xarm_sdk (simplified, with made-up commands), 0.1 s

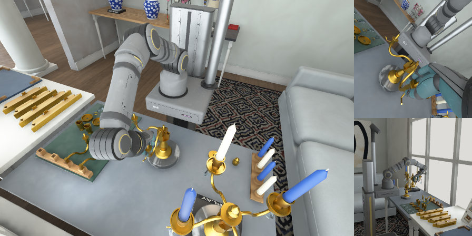R 450 43 194, -7 7 -99, -99 8 8, 9, tips 10 27 105, 20 48 105, 6 49 106. Base. Camera 721 212 656, -69 -20 -70, -34 94 7
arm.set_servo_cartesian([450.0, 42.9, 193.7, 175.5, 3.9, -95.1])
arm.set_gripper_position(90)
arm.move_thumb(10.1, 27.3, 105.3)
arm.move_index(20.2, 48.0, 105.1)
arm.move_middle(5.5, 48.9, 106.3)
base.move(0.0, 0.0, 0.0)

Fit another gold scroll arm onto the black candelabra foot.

arm.set_servo_cartesian([450.0, 43.1, 179.9, 175.4, 3.9, -95.1])
arm.set_gripper_position(0)
arm.move_thumb(11.1, 36.9, 102.9)
arm.move_index(18.7, 41.5, 102.6)
arm.move_middle(5.1, 41.7, 103.0)
base.move(0.0, -0.1, 0.0)
